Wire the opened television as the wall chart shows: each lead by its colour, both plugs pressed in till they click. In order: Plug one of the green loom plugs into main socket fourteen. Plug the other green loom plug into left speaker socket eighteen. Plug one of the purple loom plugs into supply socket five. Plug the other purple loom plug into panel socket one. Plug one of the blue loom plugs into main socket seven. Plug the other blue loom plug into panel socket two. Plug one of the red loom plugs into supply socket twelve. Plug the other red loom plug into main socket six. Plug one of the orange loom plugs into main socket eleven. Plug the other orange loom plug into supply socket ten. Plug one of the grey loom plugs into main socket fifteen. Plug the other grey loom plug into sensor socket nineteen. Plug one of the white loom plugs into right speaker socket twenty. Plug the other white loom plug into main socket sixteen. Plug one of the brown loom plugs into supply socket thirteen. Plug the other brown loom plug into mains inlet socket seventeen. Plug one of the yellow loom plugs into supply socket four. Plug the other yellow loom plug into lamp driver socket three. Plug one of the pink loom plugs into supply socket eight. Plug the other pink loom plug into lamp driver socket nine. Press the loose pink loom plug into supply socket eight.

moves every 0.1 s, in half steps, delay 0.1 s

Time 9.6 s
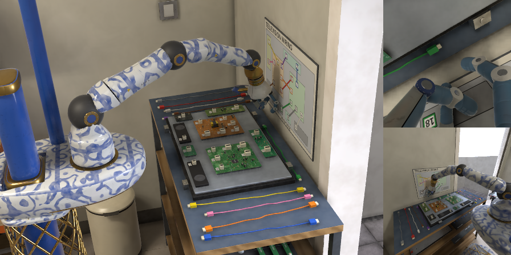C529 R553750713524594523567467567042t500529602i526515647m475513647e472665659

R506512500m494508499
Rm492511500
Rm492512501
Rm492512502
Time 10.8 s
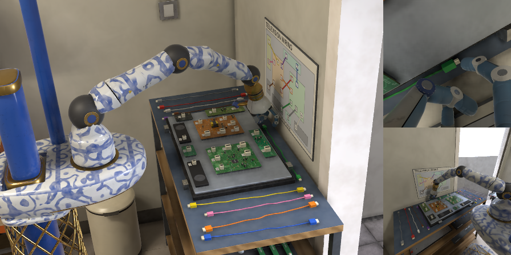C529 R552764709523595523567467566046t500529603i526515647m470516648e474668658

R499508499m504499499
R500504500
Ri500500499
Ri500499499
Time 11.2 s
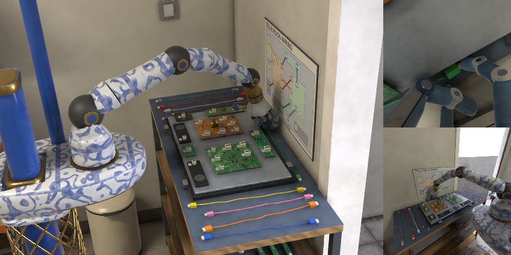C529 R552765709523594523567467566044t500529603i526515647m473515647e474669658

hold
hold
hold
Rm509495501
Ri491495500m508496502
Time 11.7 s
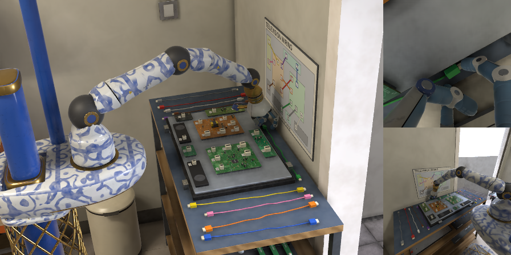C529 R552765709523594523567467566044t500529602i526515646m473515647e474669658

Ri492495502m508496502
Rm510495500
Rm510495500
Rm510494499
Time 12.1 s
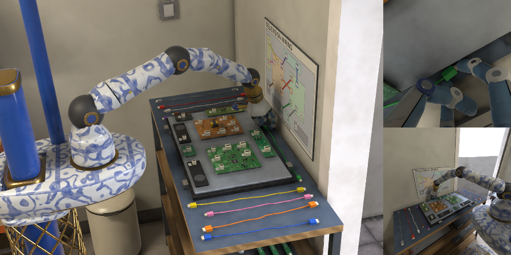C529 R552765709524594523567467566034t500529603i520512648m480512649e474669658

Rm511493498
Ri498499500m510493497
hold
Ri497498500
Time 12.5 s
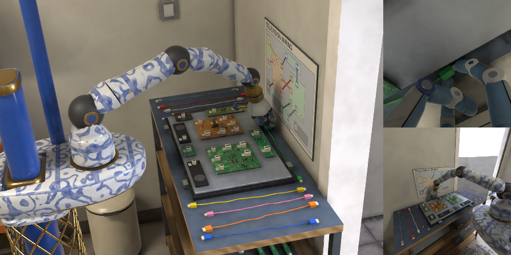C529 R552764708524594523567467566028t500529602i519511648m486509650e474669658

Ri496497500
hold
hold
R497490500i499500501m505496498
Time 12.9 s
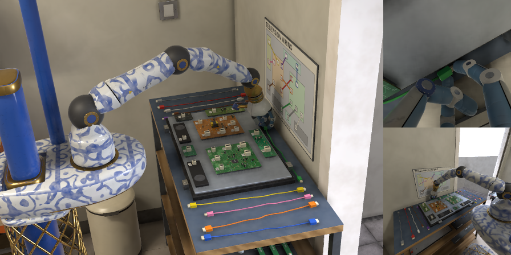C529 R552764708524594523567467566025t500529603i516509649m488508650e474669658

R496476502i498499500m506496497
R497466500i498499500m504498498
R499468499
R501480499
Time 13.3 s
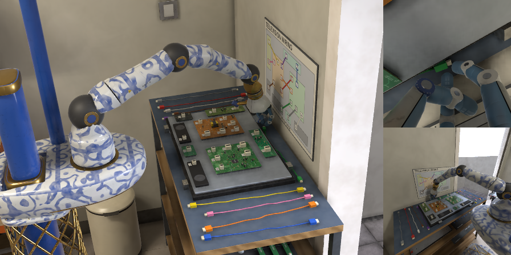C529 R551760709524594523567467566019t500529603i514508649m493504647e473666657

hold
hold
hold
R497494500
R497488500
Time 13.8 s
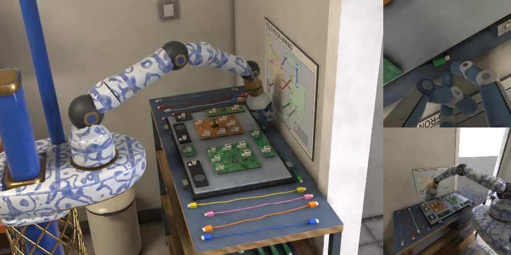C529 R551757708523594523567467566018t500529603i513507649m494504647e472664657

R496480499t500499498
R493470499
R490458496
R487450493
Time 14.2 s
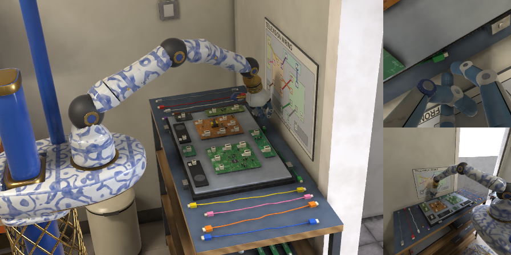C529 R550753708524594523567467566017t500528601i513507649m494504647e471661657

R483442489
R478432485t500500501
R474424479
R471420473t500501502
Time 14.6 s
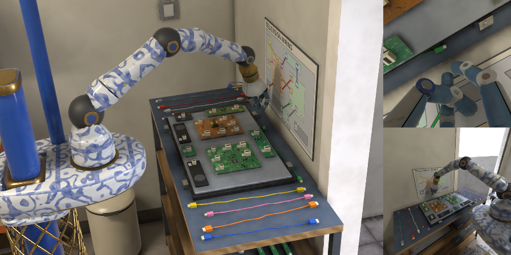C529 R547740706524594523567467566017t500528601i513507649m494504647e467650654

R466414466
R463410461
R461408454t500500498
R460410449500500503500
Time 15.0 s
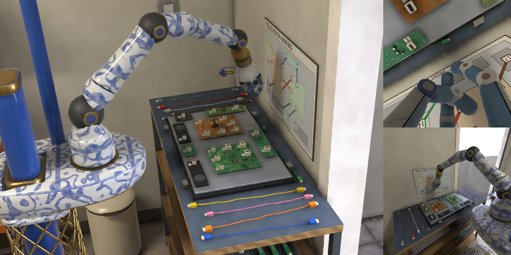C529 R538719698524594523567466566018t500529603i513507649m494504647e454631645

R456414444t500499498
R456418438
R458420437
R456418435t500500501
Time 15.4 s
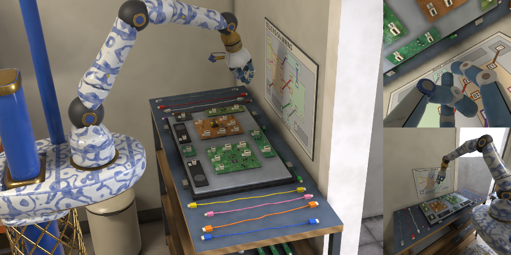C529 R529700685524594523567466566017t500528600i513507649m494504647e441619635

R455418434
R453420433499502501500t500501502
R457426434500504503500
R462430429499506504500
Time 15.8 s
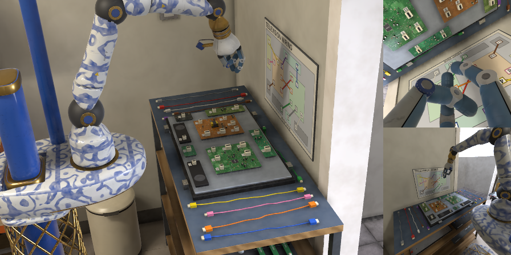C529 R520685672525594523567466566017t500528602i513507649m494504647e430613629

R466436425499512504500t500500498
R468444422499516504500t500499498
R472452418497522506500
R477460416497528506500
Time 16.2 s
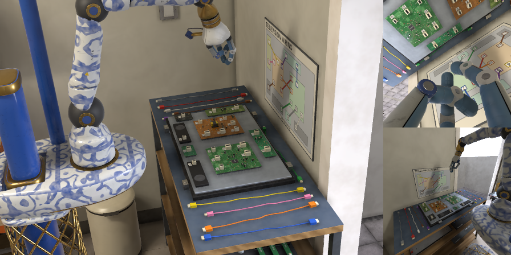C529 R512669653525595520574468559017t500528601i513507649m494504647e416609623

R482468410497532506500
R485476404497536506500t500500501
R487484401497542506500
R491490397497548506500t500501502
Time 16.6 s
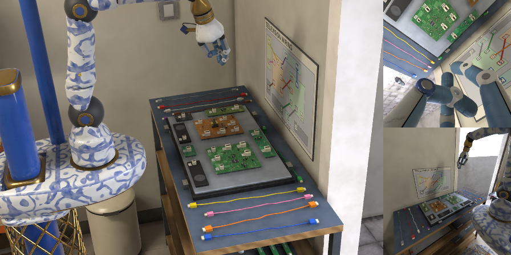C529 R508663636526596514586471541017t500528601i513507649m494504647e411609621

R495496395496552504500
R498500395494554503500
R497502397496554502500t500500498
R495506395497554500500t500499498
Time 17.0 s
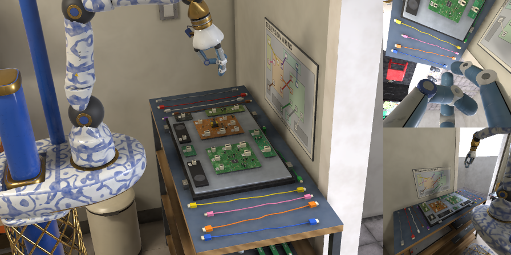C529 R507662612526597502596474506018t500529603i513507649m494504647e410609620

R497512400497550497500
R499520404496548496500
R498528411496546496500
R498530419496542496500t500500501
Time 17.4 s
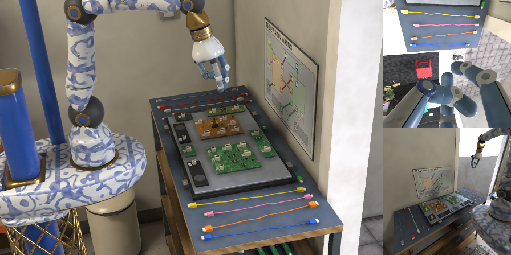C529 R507665589525596491591473468017t500528601i513507649m494504647e413609618

R498528431496536496500
R499530436497532494500t500501502
R499530450497526494500
R500530459497520497500
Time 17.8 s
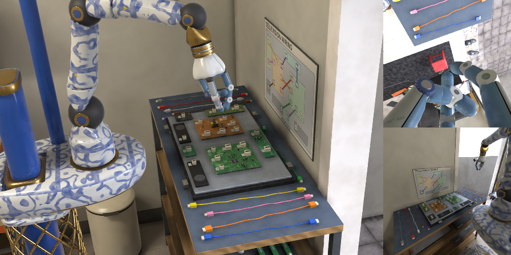C529 R506672571524595481576469443017t500528602i513507649m494504647e417610616

R499528469497516497500t500500498
R499524477498512496500
R498518485500508497500t500499498
R500512492
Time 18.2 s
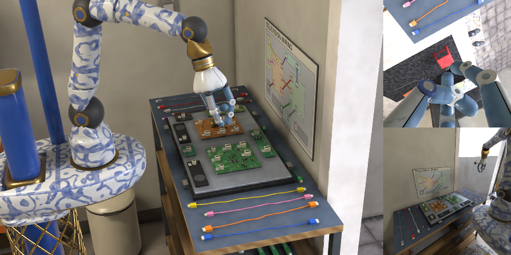C529 R506678565524594478568467434017t500528601i513507649m494504647e419610615

R501506496
Rt500500501
hold
Rt500501502
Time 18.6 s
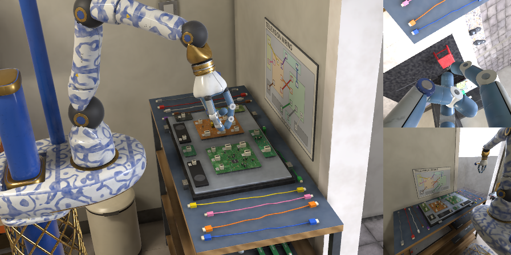C529 R506679564524594477567467434017t500528601i513507649m494504647e419610615

R501500501
R511506502t500500501
R523514505t500500498
R544526508t500499498
R564538513
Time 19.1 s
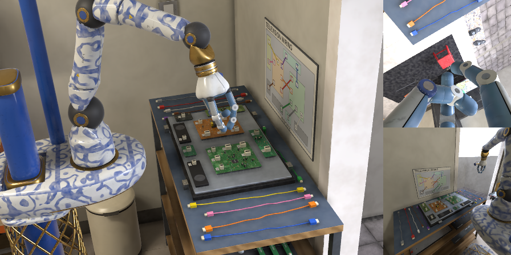C529 R510682565524594477567467434017t500528601i513507649m494504647e424612614

R580548516
R587554517
R590554517499500499500t500500501
R591556519
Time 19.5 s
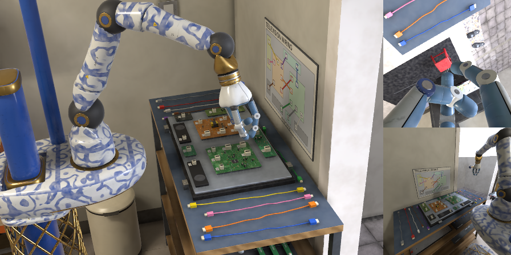C529 R525691568523595478568468434017t500528600i513507649m494504647e437616614

R587560517t500501502
R583566516
R576572515
R570578515t500500498
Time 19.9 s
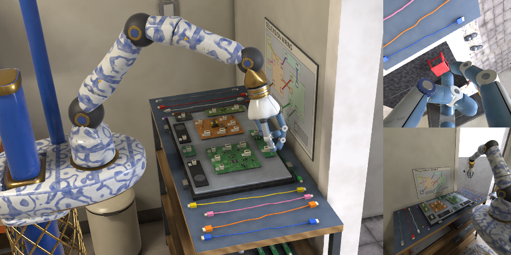C529 R546707572523595478567468433017t500528603i513507649m494504647e459631613

R566582514
R560586512t500499498
R551592509
R544594508
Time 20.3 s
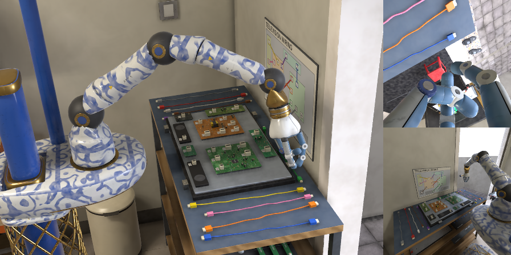C529 R559723575523595478567468433017t500528600i513507649m494504647e469643612

R534594507t500500501
R526590505
R516586504t500501502
R507578501
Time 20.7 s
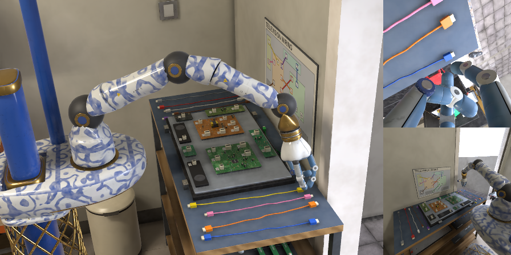C529 R566744576523595478567468433017t500528601i513507649m494504647e478658612

R504568501
R504558501t500500499
R507544501499498499500t500499498
R508530500
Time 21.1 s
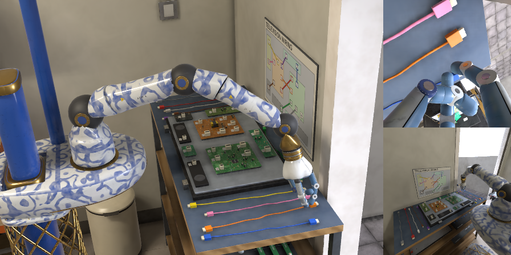C529 R568761577523595478567468433018t500529602i513507649m494504647e482669611

R507518501
R504510501
R501504501t500500501
hold
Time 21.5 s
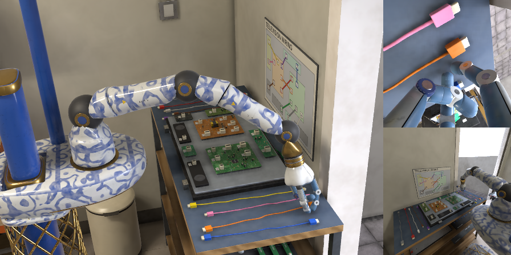C529 R569764577524594477567467434017t500528600i513507649m494504647e483671611

R500500500t500501502
hold
Ri508505499m495502499
Rt500500499m492504500
Rt500499498i508505499m492504500
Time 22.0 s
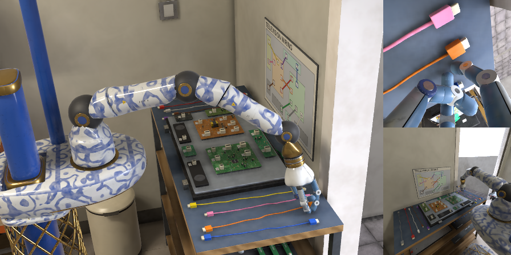C529 R570765577524594477567467434020t500529603i515509648m493504646e483672611

Ri508505498m492505499
Ri507504499m491505499
Rm490506500
Rt500500501m489506501
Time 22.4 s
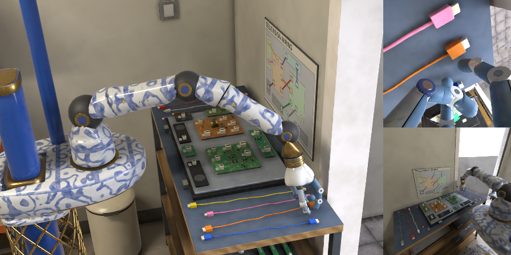C529 R570765577524594477567467434034t500528601i524514647m483510645e483672611

R500500500
Rt500501502
hold
hold
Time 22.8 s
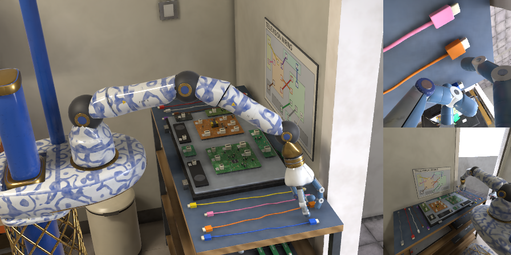C529 R570765577524594477567467434043t500528602i526515647m474515646e483672611

R500492500
R500484500
R499476499501494499500
R497472497501484496500
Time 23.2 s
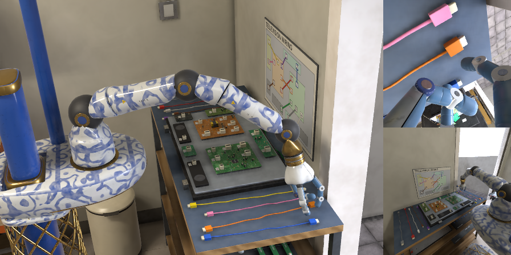C529 R570762577524594477568467434043t500529603i526515647m474515646e483671611

R497472494502470491500
R495476493502456486500
R494486492501446482500
R493492490499438477500
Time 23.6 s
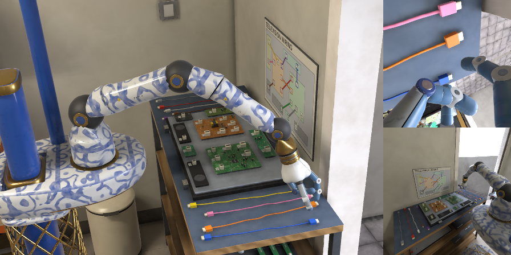C529 R569757576540591488581459459044t500529603i526515647m474515646e476658602

R493496490495436473500
R493496490492438471500
R494494495493446472500
R495496493493454475500
